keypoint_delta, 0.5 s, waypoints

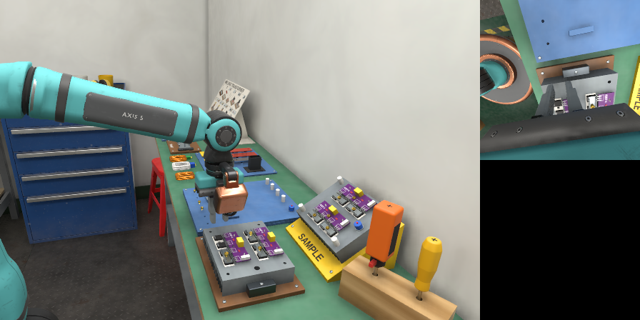R -40 432 725, 0 100 -1, 94 0 35, 22. Base. Camera 497, 1 36 93, 100 -3 0

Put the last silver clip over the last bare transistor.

R466519678500500498497500504 B500500500
